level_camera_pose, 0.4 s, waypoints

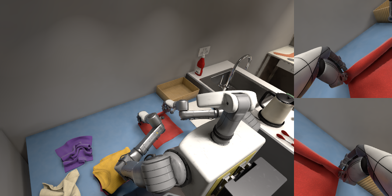R 206 1015 1017, -12 98 18, -54 -21 82, 2, tips 18 46 132, 25 64 135, 7 64 135, -11 59 131. L 24 1016 893, -12 98 19, 52 22 -83, 0, tips 18 -46 131, 24 -63 135, 6 -62 135, -12 -58 131. Base. Camera 1081, 4 66 75, 100 -5 0
R552754504488598518446479582002t500500500i500500500m500500500r500500500 L506754473488598519552522417000t500500500i500500500m500500500r500500500 B500500500

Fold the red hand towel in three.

R555760499486596522448474581000t501518492i498487495m500493497r500501500 L509761468485596522552527419000t501484493i499512496m500507497
